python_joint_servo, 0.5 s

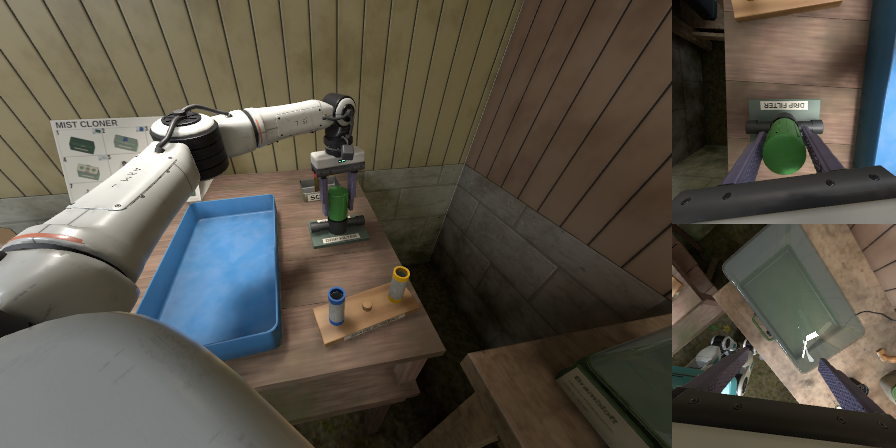R joints 2 127 23 101 -48 104 -157, 332 -385 1183, 0 0 -100, 0 -100 0, 128. L joints 99 40 -98 56 -83 91 73, 593 360 951, 0 0 -100, -84 55 0, 65. Torso joints 340. Base. Head 35 38. Camera 141 50 1322, 64 45 -62, 57 -82 0
right.servo_j([0.041, 2.213, 0.406, 1.757, -0.833, 1.809, -2.738])
right.gripper.move(0.128)
left.servo_j([1.721, 0.695, -1.714, 0.983, -1.447, 1.593, 1.270])
left.gripper.move(0.065)
torso.move(0.340)
base.move(0.000, 0.000, 0.000)
head.move(0.612, 0.665)

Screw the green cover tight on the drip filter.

right.servo_j([0.041, 2.214, 0.407, 1.755, -0.832, 1.810, -2.739])
left.servo_j([1.732, 0.695, -1.734, 0.988, -1.436, 1.585, 1.966])
